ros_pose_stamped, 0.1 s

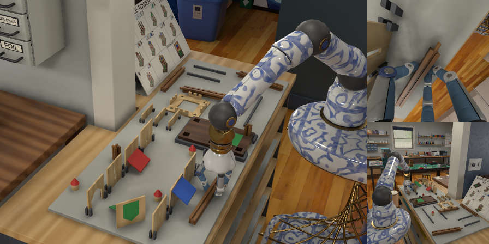R 333 488 28, -3 0 -100, -100 2 3, 14, tips 0 -30 147, 6 4 148, -7 3 148. Base. Camera 37 1525 991, 30 -77 -57, -92 -40 4
pose: {position: {x: 0.3328, y: 0.4884, z: 0.0285}, orientation: {x: 0.698, y: -0.716, z: -0.009, w: 0.009}}
gripper: {position: 0.0141}
thumb: {thumb_x: 0.0000, thumb_y: -0.0302, thumb_z: 0.1469}
index: {index_x: 0.0061, index_y: 0.0039, index_z: 0.1483}
middle: {middle_x: -0.0069, middle_y: 0.0033, middle_z: 0.1482}
base: {forward: 0.0000, left: 0.0000, turn_left: 0.000}

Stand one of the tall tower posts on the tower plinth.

pose: {position: {x: 0.3333, y: 0.4886, z: 0.0272}, orientation: {x: 0.699, y: -0.715, z: -0.009, w: 0.009}}
gripper: {position: 0.0109}
thumb: {thumb_x: 0.0000, thumb_y: -0.0179, thumb_z: 0.1420}
index: {index_x: -0.0129, index_y: -0.0071, index_z: 0.1353}
middle: {middle_x: 0.0121, middle_y: -0.0066, middle_z: 0.1352}
base: {forward: -0.0001, left: 0.0002, turn_left: 0.000}
